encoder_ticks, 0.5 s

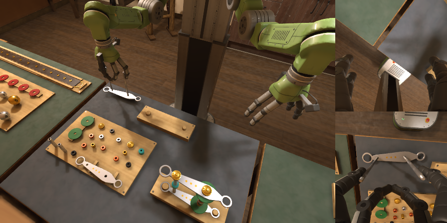R joints 7 -33 75 70 122 145 21, 423 -239 1006, 0 0 -100, -8 100 0, 89, tips 18 -51 146, 18 55 146, -18 7 146, -18 -5 146. L joints 30 -23 89 50 112 158 -152, 422 394 1081, 0 0 -100, 59 -81 0, 126, tips 18 74 147, 18 -74 147, -18 -74 147, -18 74 147. Torso joints 835. Base. Camera 900 250 1540, -58 -27 -77, -43 90 1
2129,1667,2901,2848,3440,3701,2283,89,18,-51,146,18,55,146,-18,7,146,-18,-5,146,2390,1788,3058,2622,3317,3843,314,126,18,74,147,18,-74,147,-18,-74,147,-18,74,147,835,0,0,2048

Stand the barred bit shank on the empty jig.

2012,1677,2977,2792,3383,3766,2362,75,18,-39,146,18,37,147,-18,-6,140,-18,8,140,2390,1790,3052,2626,3319,3840,316,126,18,74,147,18,-74,147,-18,-74,147,-18,74,147,836,0,0,2048
